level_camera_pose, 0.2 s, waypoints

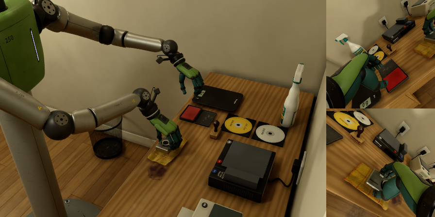R 6 885 1024, 0 100 0, 91 0 -41, 52, tips 15 12 124, 20 79 125, 4 78 126, -12 77 122, -27 74 109. L 107 820 1286, 9 98 -19, -78 18 60, 44, tips 15 -17 124, 21 -76 125, 4 -76 126, -13 -77 121, -28 -79 109. Camera 933, -1 58 82, 100 2 0
R501721506500600500591500459052t500500500i500500500m500500500r500500500l500500500 L527705572509598481422518560044t500500500i500500500m500500500r500500500l500500500

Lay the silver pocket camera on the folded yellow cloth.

R502725507500600500588500453037t499537490i500481497m501486497r501494499l500499500 L527705572509598481422518560045r500499500
